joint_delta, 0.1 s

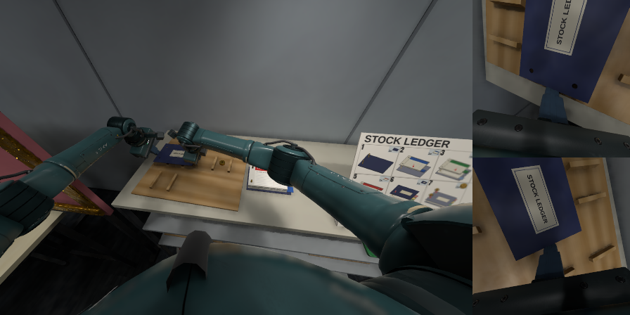R joints 65 -3 -73 55 -143 75 -8, 617 40 47, 45 0 -89, 81 -41 41, 0. L joints 68 25 -68 50 -114 62 -89, 684 219 45, 38 -14 -91, -85 33 -41, 0. Torso joints 389. Base. Camera 109 -17 520, 70 -15 -70, -21 -98 0

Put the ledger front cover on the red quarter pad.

R492575503659503559540500 L496544490649473536608500
